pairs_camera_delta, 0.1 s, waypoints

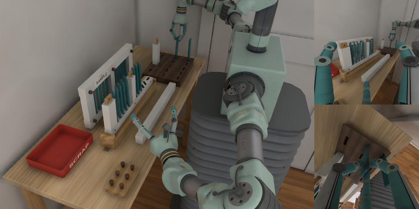R 128 -398 1689, -7 86 50, 93 23 -27, 19, tips 0 -17 147, 15 8 147, -16 9 146. L -12 61 981, -31 -63 71, 84 -53 -10, 142, tips 0 82 147, 71 -41 147, -71 -41 147. Base. Camera 847, 2 -79 -61

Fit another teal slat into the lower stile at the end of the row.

R: position x=-2 y=+0 z=+1 rotation rx=+0.0 ry=-0.4 rz=+0.5 grip=-5 thumb thumb_x=+0 thumb_y=+3 thumb_z=+0 index index_x=-3 index_y=-2 index_z=-1 middle middle_x=+3 middle_y=-2 middle_z=-1 | L: position x=+0 y=+0 z=+0 rotation rx=+0.0 ry=+0.0 rz=-0.3 | base forward=+0 left=+0 turn_left=+0.0
